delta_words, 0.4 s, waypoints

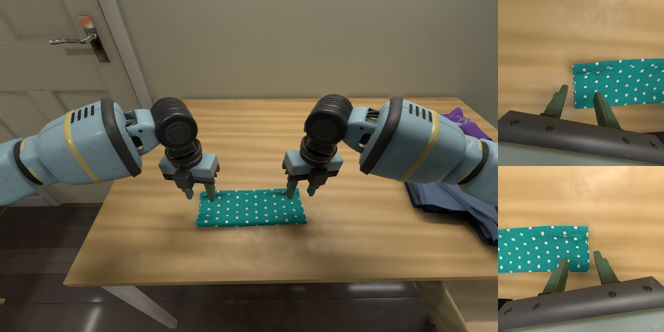R 125 442 327, -8 100 -1, 97 8 21, 45. L -116 444 320, 7 100 -2, 98 -8 -19, 46. Base. Head 0 47. Camera 1281, 0 73 68, 100 0 0

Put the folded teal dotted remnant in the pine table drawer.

R right 1 down 4 near 5 cw 12 open 1 L left 2 down 4 near 5 ccw 12 E500499
